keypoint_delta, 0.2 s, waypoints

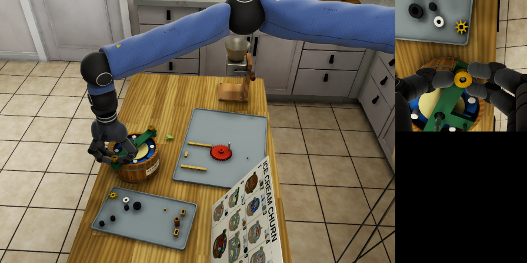R -259 834 773, -1 100 0, -98 -1 21, 16, tips 0 -20 158, 15 18 160, -15 18 160. Base. Camera 947, 1 67 74, 100 -1 0

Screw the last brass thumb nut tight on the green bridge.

R499501501509500508493500489t500496500i500504500m500504500 B500500500
